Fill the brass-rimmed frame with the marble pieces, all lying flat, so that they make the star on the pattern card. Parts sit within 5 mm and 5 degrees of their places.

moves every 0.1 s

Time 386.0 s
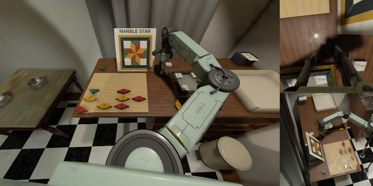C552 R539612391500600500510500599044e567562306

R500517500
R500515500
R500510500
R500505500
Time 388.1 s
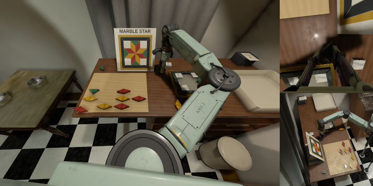C552 R539609391500600500510500599033e567561306

hold
hold
R505491500500499500500
R512482498500498500500
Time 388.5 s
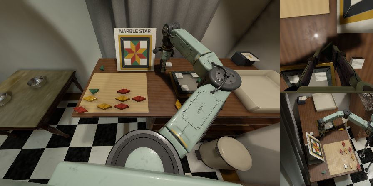C552 R541606391500600500509500600033e567561306

R525480496500498500500
R537485494500497500500
R546492494500496500500
R550496493500496500500
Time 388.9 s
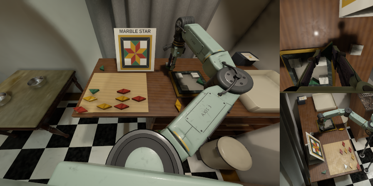C552 R557601389500600500504500600033e570558302

R549499493500496500500
R549500493500496500500
R548502493500497499500
R544504494500497499500
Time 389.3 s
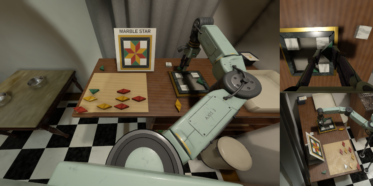C552 R578601386500600500499500600033e573558298

R535508495500497499500
R525512496500497500500
R512513498
R503511500
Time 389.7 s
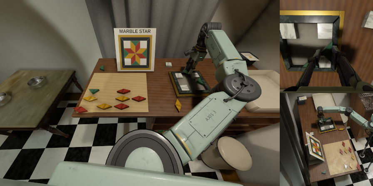C552 R587606384499600500496500600033e574561297

R500507500
R500504500
hold
hold
hold
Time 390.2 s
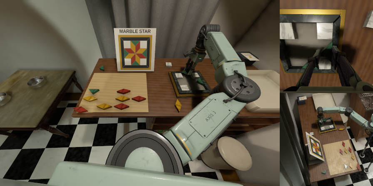C552 R587608384500600500496500600033e574562296

R500502500
R500505500
R500507500
R500506500
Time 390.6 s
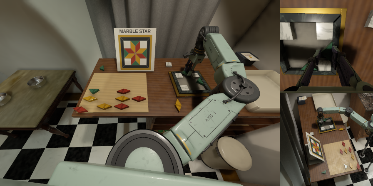C552 R587610384499600500496500600033e575562296

R500506501
R500506501
R500505501
R500503501
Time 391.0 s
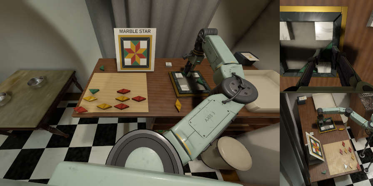C552 R587612385500600500496500600033e575564296

hold
hold
hold
R500500500500500500514
R500500500500500500507
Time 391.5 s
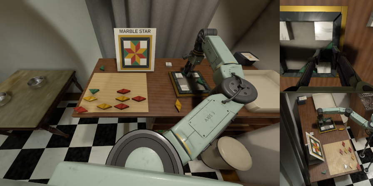C552 R587613385500600500496500600035e575564297

hold
hold
R498494500
R494483499
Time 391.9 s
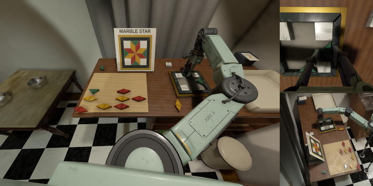C552 R586611385499600500496500600041e575563296

R484477496
R469476492
R457482490500500500505
R451490488
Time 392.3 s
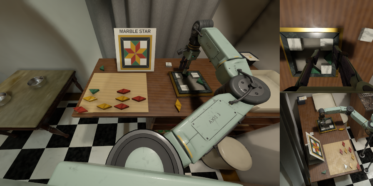C552 R572602382500600500496500600044e576559293

R448496487500501500500
R448499487500501500497
R447500488e500502501
R447500488
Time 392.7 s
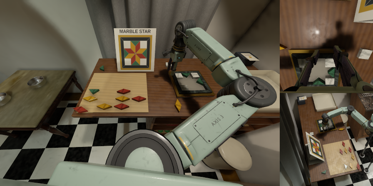C552 R550602376501600501497499600043e577558291

R447500488
R446500487
R446500487
R446501487499501501500
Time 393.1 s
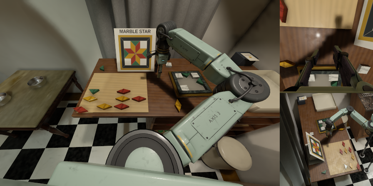C552 R527602371501600501497499600043e574557295

R448500488
R447500488
R446500487
R447500487500500501500
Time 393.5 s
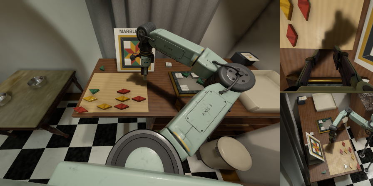C552 R503602365501600500498500600043e568555302

R448500488
R448500488
R448500487
R447500487
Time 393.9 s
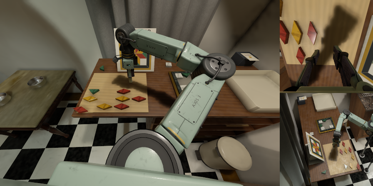C552 R481602360500600500498500600043e559552312

R447500488500501501500
R448500488
R447500487
R447500487
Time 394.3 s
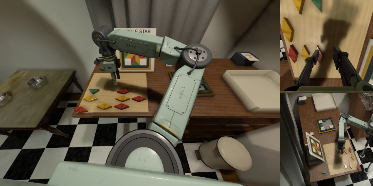C552 R458602354500600500499500600043e544549321

R447500488
R447500488
R448500487
R450500488
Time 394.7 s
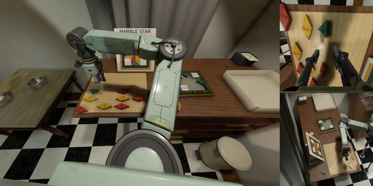C552 R435602349500600500499500600043e526547329

R453504489
R462509491500501500500
R476512494
R489512497
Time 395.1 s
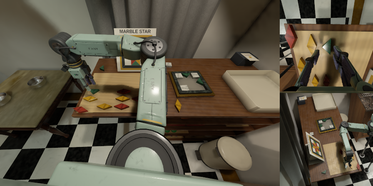C552 R421606346501600500500500600043e510548332

R497510499
R500507500
hold
R500501500
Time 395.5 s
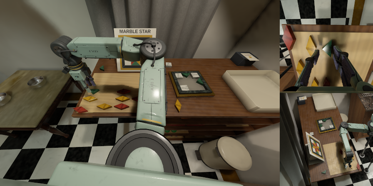C552 R421608345500600500499500600043e510549333

hold
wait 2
R500507501
R500514501
R500517500
